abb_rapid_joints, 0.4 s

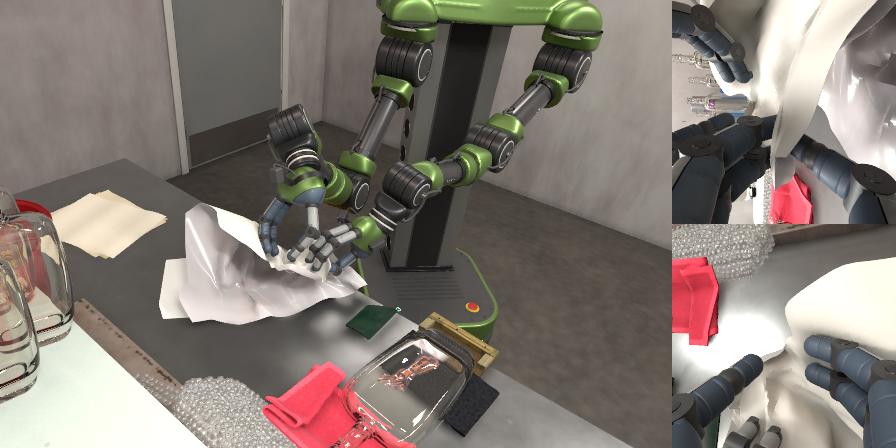R joints 38 37 104 45 -92 104, 653 -549 888, 58 -32 -75, -64 -75 -17, 30, tips 0 -24 145, 12 23 147, -12 23 147. L joints -49 63 37 9 -62 -14, 635 -485 842, 46 -86 -20, -10 18 -98, 0, tips 0 8 144, 12 -5 145, -12 -2 145. Torso joints 336. Camera 1350 -570 1403, -83 13 -55, 11 99 7
T_ROB_R: MoveAbsJ [37.9,37.4,103.9,45.5,-91.9,103.7], vmax, fine, tool0;
T_ROB_R: g_MoveTo 30.3;
T_ROB_R: Set_thumb [0.0,-24.4,145.4];
T_ROB_R: Set_index [11.5,23.2,146.6];
T_ROB_R: Set_middle [-11.5,22.9,146.8];
T_ROB_L: MoveAbsJ [-49.0,62.6,37.0,8.7,-62.1,-14.1], vmax, fine, tool0;
T_ROB_L: g_MoveTo 0.0;
T_ROB_L: Set_thumb [0.0,7.9,143.9];
T_ROB_L: Set_index [11.5,-5.1,145.0];
T_ROB_L: Set_middle [-11.5,-1.9,145.3];
Set_torso [335.6];

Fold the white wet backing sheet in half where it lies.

T_ROB_R: MoveAbsJ [37.5,36.8,102.3,45.2,-90.1,102.3], vmax, fine, tool0;
T_ROB_R: g_MoveTo 30.6;
T_ROB_R: Set_index [11.5,23.3,146.6];
T_ROB_R: Set_middle [-11.5,24.0,146.9];
T_ROB_L: MoveAbsJ [-48.4,59.6,43.5,7.9,-69.3,-13.9], vmax, fine, tool0;
T_ROB_L: Set_thumb [0.0,-4.0,137.9];
T_ROB_L: Set_index [11.5,2.8,141.3];
T_ROB_L: Set_middle [-11.5,6.9,141.0];
